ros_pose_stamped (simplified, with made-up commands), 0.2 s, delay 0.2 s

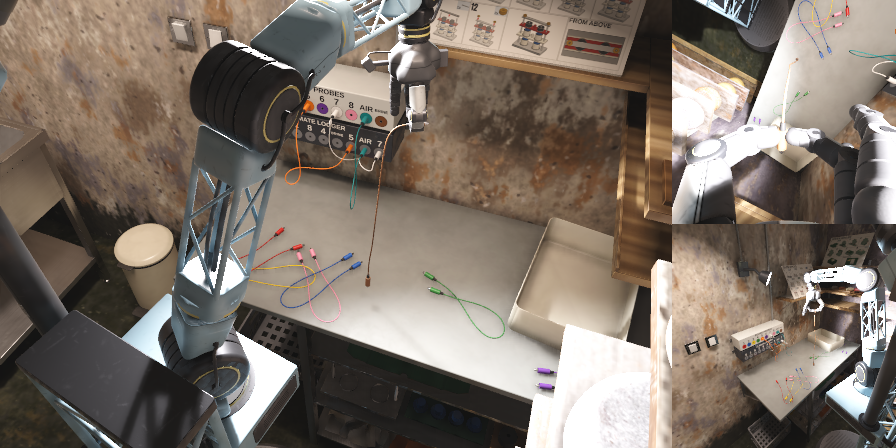R 636 -121 563, -13 -15 -98, 83 53 -19, 5, tips 0 -17 158, 30 94 177, 0 11 160, -30 94 176. Base. Camera -249 -486 1239, 59 37 -72, 52 -85 -2
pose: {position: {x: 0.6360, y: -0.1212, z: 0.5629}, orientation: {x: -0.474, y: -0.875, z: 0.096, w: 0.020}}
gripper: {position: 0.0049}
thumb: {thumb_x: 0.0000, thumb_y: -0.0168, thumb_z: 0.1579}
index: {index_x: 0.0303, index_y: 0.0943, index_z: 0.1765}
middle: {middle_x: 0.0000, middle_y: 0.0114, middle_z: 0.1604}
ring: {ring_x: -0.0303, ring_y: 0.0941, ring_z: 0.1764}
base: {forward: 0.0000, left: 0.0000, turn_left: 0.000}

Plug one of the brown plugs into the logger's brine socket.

pose: {position: {x: 0.6359, y: -0.1211, z: 0.5630}, orientation: {x: -0.474, y: -0.875, z: 0.096, w: 0.020}}
gripper: {position: 0.0000}
thumb: {thumb_x: 0.0000, thumb_y: -0.0083, thumb_z: 0.1533}
index: {index_x: 0.0303, index_y: 0.0944, index_z: 0.1764}
middle: {middle_x: 0.0000, middle_y: -0.0028, middle_z: 0.1527}
ring: {ring_x: -0.0303, ring_y: 0.0942, ring_z: 0.1763}
base: {forward: 0.0001, left: 0.0000, turn_left: 0.000}
